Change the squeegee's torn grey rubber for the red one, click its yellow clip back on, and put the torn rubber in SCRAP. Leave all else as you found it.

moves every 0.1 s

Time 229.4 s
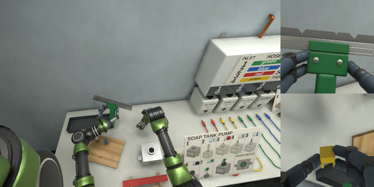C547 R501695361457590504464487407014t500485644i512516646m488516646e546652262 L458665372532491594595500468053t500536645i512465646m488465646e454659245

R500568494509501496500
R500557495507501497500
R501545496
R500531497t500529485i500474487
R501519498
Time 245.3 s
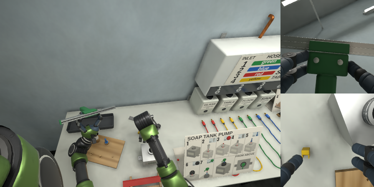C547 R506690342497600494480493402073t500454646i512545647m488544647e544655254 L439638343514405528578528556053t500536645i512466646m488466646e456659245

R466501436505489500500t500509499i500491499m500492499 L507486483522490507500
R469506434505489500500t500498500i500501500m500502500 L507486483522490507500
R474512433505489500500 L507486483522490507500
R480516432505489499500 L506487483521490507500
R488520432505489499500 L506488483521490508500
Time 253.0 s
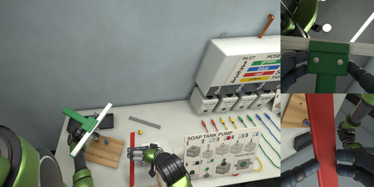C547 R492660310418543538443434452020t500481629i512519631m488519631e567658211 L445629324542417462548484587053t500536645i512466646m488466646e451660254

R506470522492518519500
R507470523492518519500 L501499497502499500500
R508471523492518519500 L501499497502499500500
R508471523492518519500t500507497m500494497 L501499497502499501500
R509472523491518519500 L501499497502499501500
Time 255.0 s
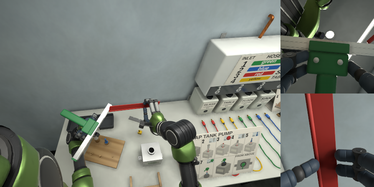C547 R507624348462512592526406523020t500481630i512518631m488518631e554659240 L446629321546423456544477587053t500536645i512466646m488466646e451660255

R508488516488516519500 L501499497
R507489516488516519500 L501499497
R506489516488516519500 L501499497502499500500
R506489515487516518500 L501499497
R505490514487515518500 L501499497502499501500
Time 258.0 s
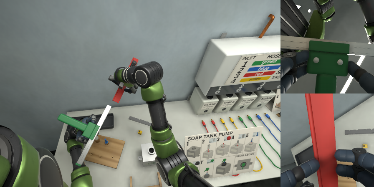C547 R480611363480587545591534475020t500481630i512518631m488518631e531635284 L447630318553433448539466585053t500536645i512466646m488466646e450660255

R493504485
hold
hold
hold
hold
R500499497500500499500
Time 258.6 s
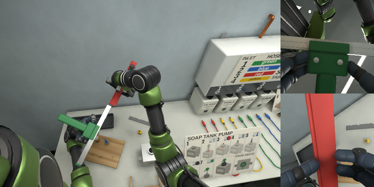C547 R478613360479587544590535474020t500481630i512518631m488518631e530637282 L447630318553433448539465585053t500536645i512466646m488466646e450660255

R500500495500500498500 L501499498
R499500493
R499501492
R498501492500500499500
R499502492
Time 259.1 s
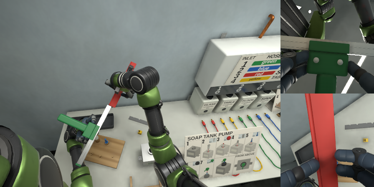C547 R477613358481588544591533474020t500481630i512518631m488518631e529637281 L447630317553433448539465585053t500536645i512466646m488466646e450660256

R499501492
R499501493
hold
hold
R500500497
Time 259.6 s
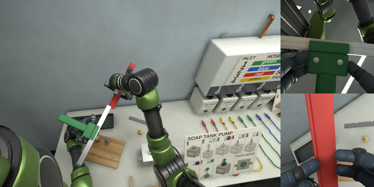C547 R477614356481588544591533474020t500481630i512518631m488518631e529638280 L447630317553433448539465585053t500536645i512466646m488466646e450660256

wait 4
R501499499
hold
R502498499
hold
hold
hold
R498502493
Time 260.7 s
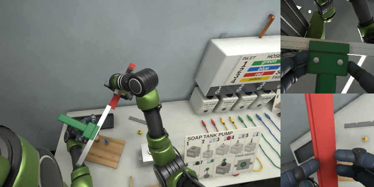C547 R477614356481588544591533474020t500481630i512518631m488518631e529638280 L447630317553433448539465585053t500536645i512466646m488466646e450660255

R495504487501501500500
R491508479
R490509474
R490509473
R491508476
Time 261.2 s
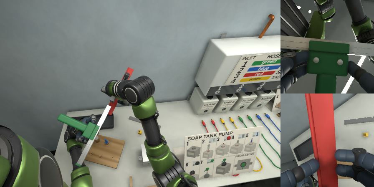C547 R474617349482588545591533473020t500481630i512518631m488518631e528641275 L447630317553433448539465585053t500536645i512466646m488466646e450660256

R494505484
R497503491
hold
hold
hold
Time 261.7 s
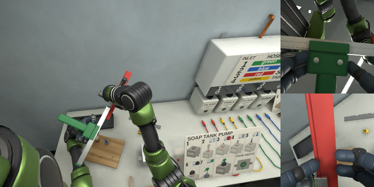C547 R472618346482588545591533473020t500481630i512518631m488518631e528643272 L447630318553433448539465585053t500536645i512466646m488466646e450660256

R501499498
hold
R501499498
R501499498
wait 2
Rt500505499i500496500m500496500
Rt500492510i500509510m500508510
R501499498t500469518i500531518m500531518
Rt500450515i500545515m500545515
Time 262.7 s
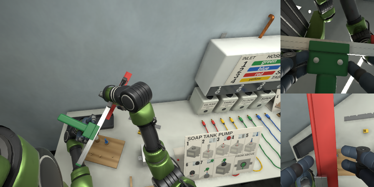C547 R472618346482588545591533473056t500463644i512537646m488536646e528643272 L447630318554433448539465585053t500536645i512466646m488466646e450660256

Rt500455506i500541506m500542506
hold
Rt500489498i500512498m500512498
Rt500496499i500508498m500507498
Rt500498499
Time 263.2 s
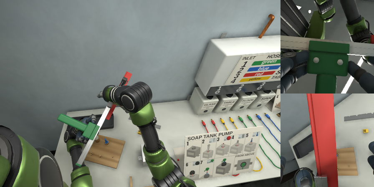C547 R472618345482588545591533473126t500426646i512572647m488572647e528643272 L447630318554433448539465585053t500536645i512466646m488466646e450660256

R503497503t500507499i500493499m500493499
R507494511t500511500i500489500m500488500
R512489523t500511500i500489500m500489500
R517485534t500511500i500490500m500489500
R520482542t500511500i500490500m500489500
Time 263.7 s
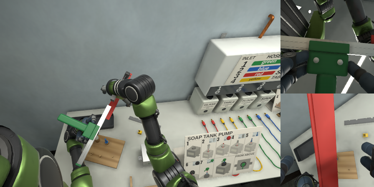C547 R475615353482588544591533473100t500440646i512558647m488557647e528640276 L447630318554433448539465585053t500536645i512466646m488466646e450660256

R522480546t500511500i500490500m500489500
R522480547499500500500t500500499i500501500m500500499
R523479547t500504500i500497500m500497500
R523479547t500504500i500497500m500497500
R523479547500501499500i500497499
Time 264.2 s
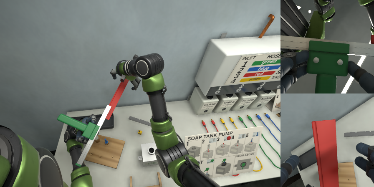C547 R483608372482588543591532473084t500449646i512551647m488549647e531631289 L447630317554433448539465585053t500536645i512466646m488466646e450660255

R522479546i500497500
R520480545t500502500i500499500m500498500
R512481539500500500500t500507500i500495500m500494500
R499483530t500501500i500499500m500499500
R486484520t500499500i500499500m500501500
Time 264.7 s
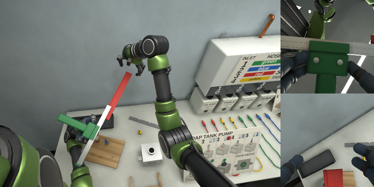C547 R488601388483589543591531472076t500454646i512548647m488545647e533619300 L447630317554433448539465585053t500536645i512466646m488466646e450660255

R477485514m500503500
R474487510
R476489508
R482492505
hold
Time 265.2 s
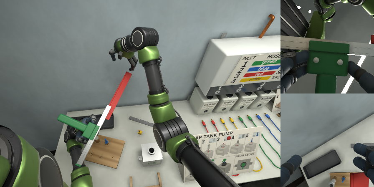C547 R479597392483589543591531472079t500452646i512548647m488548647e528611304 L447630317553433448539465585053t500536645i512466646m488466646e450660255

R496496500
hold
hold
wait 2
R500501495
R498503492
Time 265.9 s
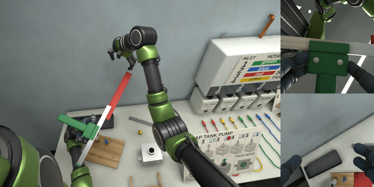C547 R478596392483589543591531472079t500452646i512548647m488548647e527611304 L447630317553433448539465585053t500536645i512466646m488466646e450660255

R495505486500500499500
R492506480
R488508471
R485511462
R481514454
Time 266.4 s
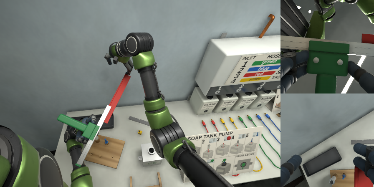C547 R475599384483589543591531472079t500452646i512548647m488548647e525616299 L447630317553433448539465585053t500536645i512466646m488466646e450660255

R479516449
R478518445
R477519444
R477520444
R478519446
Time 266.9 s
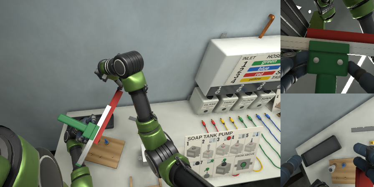C547 R466606365483589543591531472079t500452646i512548647m488548647e521628287 L447630317553433448539465585053t500536645i512466646m488466646e450660255

R480517451
R483515457
R488511468
R492508478
R496504487
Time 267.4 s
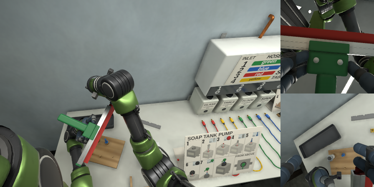C547 R459612350484589543591531472079t500452646i512548647m488548647e518635277 L448630318553433448539465585053t500536645i512466646m488466646e450660256

hold
hold
hold
hold
R504496506t500508500i500492500m500492500 L500497497499502499500
R508494514501500500500t500501500i500499500m500499500 L499495496498504497500
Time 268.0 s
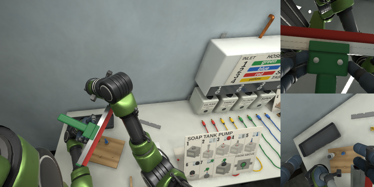C547 R459613348484589543591530472076t500453646i512547647m488547647e518635277 L447630317553433448539465585053t500536645i512466646m488466646e450660256

R513494522504498496500t500505500i500496500m500496500 L498493495496507494500
R516497526509496493500t500509499i500493499m500493499 L497492494495509493500
R517502526513494489500t500504500i500495500m500495500 L497491493494511492500
R518505526516492486500t500504500i500495500m500495500 L496490493494511492500
R518507525518491484500t500503500 L496490494493512491500
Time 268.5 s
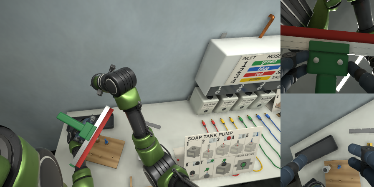C547 R464612358489585552595524480062t500460646i512539647m488539647e520634279 L446627316541425447546467582053t500536645i512466646m488466646e451660253

R517507524518491483500t500508499i500495500m500495500 L495490496493511491500
R516507523518491483500t500502500i500498500m500498500 L495490498492511491500
R516505523518490483500t500498500 L494491499493511492500
R515504522518490483500m500501500 L494491500492511492500
R515504521518490482500 L494491500492511492500
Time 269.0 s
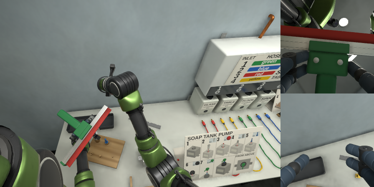C547 R470615369500571570600504496056t500463645i512536647m488536647e523636278 L443623315524417450554469578053t500536645i512466646m488466646e452660251

R513504519517490482500 L494491501492511492500
R513503518517490482500 L494492502492511492500
R511503517516490482500 L494492504492511493500
R511503517516490482500 L493493505492511493500
R510502516516489482500 L493493506491511493500
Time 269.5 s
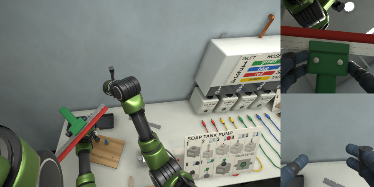C547 R475616377504553585598479508057t500462645i512536647m488537647e526639277 L440620317508410458563471573053t500536645i512466646m488466646e453659248

R510502515516489481500 L493493507491511493500
R509502514515489481500 L493494508491511493500
R507502512515489481500 L493494509491511493500
R505502511514489481500 L493495510491511493500
R505503510514489481500 L493495511490511494500
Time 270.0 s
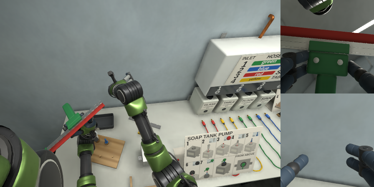C547 R478616383502534594587453515057t500462645i512536647m488537647e528641275 L436618321493405469570473566053t500536645i512466646m488466646e454659246

R505504509514489481500 L493496511490511494500
R504504509514489481500 L493496511490510494500
R503504507514488481500 L494497512490510494500
R502505506513488480500 L494497513490510494500
R501506504513488480500 L494498514490511495500
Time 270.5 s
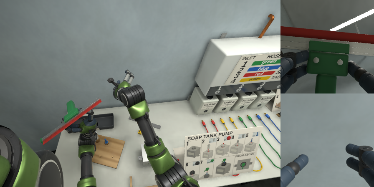C547 R479618387494516598569430516057t500462645i512536647m488537647e531644273 L433617327482403484577476559053t500536645i512466646m488466646e454659244

R501507503512488480500 L494498515490511495500
R500507503512488480500 L494499515489511495500
R500508502512488480500 L494499515489510495500
R500510501512488480500 L494500515489510495500
R499511499511487480500 L495501516489510496500
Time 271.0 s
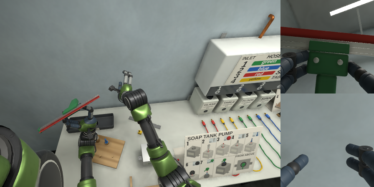C547 R478621389480504598545412512057t500462645i512536647m488537647e534646271 L430617334474403501583478551053t500536645i512466646m488466646e454659242

R498512499511487479500 L495502517489510496500
R498512498511487479500 L496502517489510497500
R498514497511487479500 L496503517489510496500
R498515496510487480500 L496503517489510496500
R498517495510487480500 L496504517488510497500
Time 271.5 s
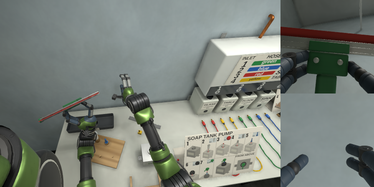C547 R477626388464498593517401504057t500462645i512536647m488537647e536647268 L428619341470407520589481542053t500536645i512466646m488466646e455659242

R499518495509487479500 L497505517488510497500
R499520494509487479500 L498506517488510498500
R499520493509487479500 L499507518488510498500
R499521492509487479500 L499507518488510498500
R500522492509487479500 L499507518488510498500
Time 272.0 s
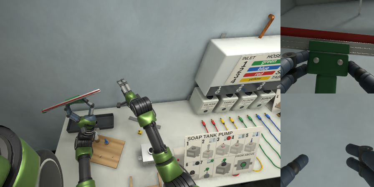C547 R475634387447499585489401492057t500462645i512536647m488537647e539649266 L427622349471412538593484533053t500536645i512466646m488466646e455659242

R501524491508486479500 L500508517488510498500
R501525490508486479500 L501509517488510498500
R502525490507486479500 L502510516487510499500
R502526489507486479500 L502510516487510499500
R503527489507486479500 L503511516487510499500
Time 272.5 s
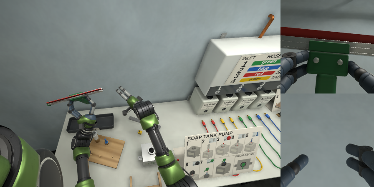C547 R475644383433508574464409478057t500462645i512536647m488537647e541651264 L427626357476421556597486522053t500536645i512466646m488466646e456659242

R504529488507486479500 L503512516488509499500
R506529488506486479500 L504513515488509500500
R507530487506486479500 L506514514488509501500
R508531487506486479500 L507514514487510501500
R508531487506485479500 L508514513487510501500
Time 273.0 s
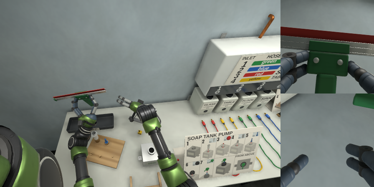C547 R477656379425523562446425462057t500462645i512536647m488537647e543652261 L429632364484432571599489512053t500536645i512466646m488466646e456659244

R510531486505485479500 L508515513487510501500
R512531486505485478500 L509516512487509501500
R513532485505485478500 L511517511488509502500
R514533485505485478500 L513518510488509502500
R515533485504485479500 L514518509488509502500
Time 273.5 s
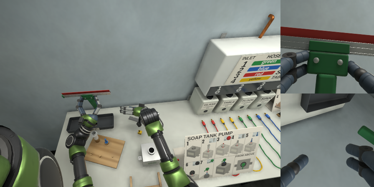C547 R481669373423542548437446445057t500462645i512536647m488537647e545653258 L432639369495445583600492501053t500536645i512466646m488466646e455659245

R516533486504485479500 L514518509487509502500
R518532486504485479500 L516518508487509503500
R519532485504485479500 L517519506487509503500
R521532485503485479500 L519520505488509504500
R521531485503485479500 L520521503488509504500
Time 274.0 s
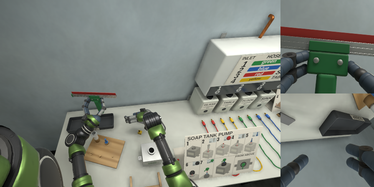C547 R487683368429561535437467430057t500462645i512536647m488537647e547655256 L439647373507460591599495490053t500536645i512466646m488466646e455659246

R522531485503485479500 L522522503488509504500
R523531485503485479500 L523522502487509504500
R525530485502484479500 L525523501487509504500
R526528486502484479500 L527523499487509505500
R527527486502484479500 L529524497488509505500
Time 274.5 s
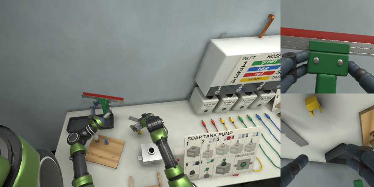C547 R496695362442578524446486417057t500462645i512536647m488537647e549656253 L448657374520476595598497479053t500536645i512466646m488466646e454659247

R527527486502485479500 L529523496488509506500
R525525487501486481500 L527521496490508505500
R521520489501488484500 L522517496491507504500
R514513492 L515511497
R507506495500496494500 L508506498
